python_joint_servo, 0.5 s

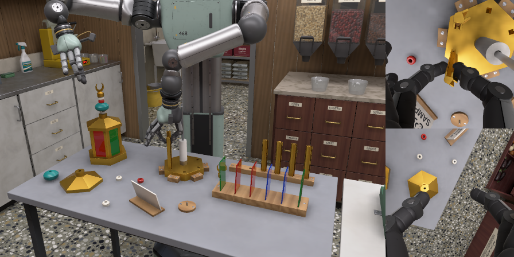R joints 129 75 -118 109 -71 20 111, 521 -359 1243, 26 35 -90, 91 22 35, 53, tips 0 -36 145, 23 103 129, 0 35 147, -23 103 129. L joints 85 1 -109 83 -65 8 96, 441 -87 989, -17 -13 -98, -24 97 -9, 3, tips 0 12 144, 23 -78 145, 0 -9 145, -23 -79 145. Torso joints 912. Base. Camera 1613 140 1489, -93 -10 -36, -10 99 -2
right.servo_j([2.253, 1.317, -2.064, 1.908, -1.238, 0.354, 1.943])
right.gripper.move(0.053)
right.move_thumb(0.000, -0.036, 0.145)
right.move_index(0.023, 0.103, 0.129)
right.move_middle(0.000, 0.035, 0.147)
right.move_ring(-0.023, 0.103, 0.129)
left.servo_j([1.489, 0.021, -1.895, 1.452, -1.128, 0.142, 1.678])
left.gripper.move(0.003)
left.move_thumb(0.000, 0.012, 0.144)
left.move_index(0.023, -0.078, 0.145)
left.move_middle(0.000, -0.009, 0.145)
left.move_ring(-0.023, -0.079, 0.145)
torso.move(0.912)
base.move(0.000, 0.000, 0.000)

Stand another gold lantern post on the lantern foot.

right.move_index(0.023, 0.102, 0.129)
right.move_middle(0.000, 0.034, 0.147)
right.move_ring(-0.023, 0.102, 0.129)
left.servo_j([1.493, 0.021, -1.891, 1.455, -1.132, 0.144, 1.681])
left.gripper.move(0.025)
left.move_thumb(0.000, 0.025, 0.144)
left.move_index(0.023, -0.090, 0.139)
left.move_middle(0.000, -0.022, 0.146)
left.move_ring(-0.023, -0.091, 0.138)
